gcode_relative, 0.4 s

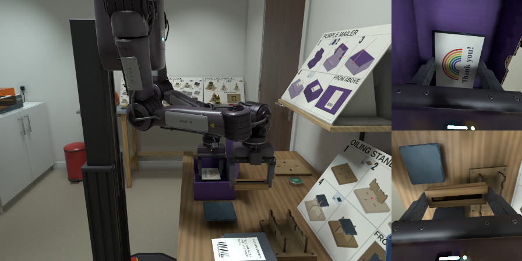R 410 -262 150, 0 0 -100, 100 1 0, 100. L 312 33 45, 0 1 -100, -100 -1 0, 73. Base. Camera 237 -971 524, 1 96 -28, 100 -1 0

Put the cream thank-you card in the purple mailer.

T1 G91 G1 X-0.4 Y-0.1 Z0.1 A0.0 B0.0 C0.0 S89.8
T2 G91 G1 X-0.9 Y-0.1 Z-20.1 A0.1 B-0.2 C-0.1 S85.9
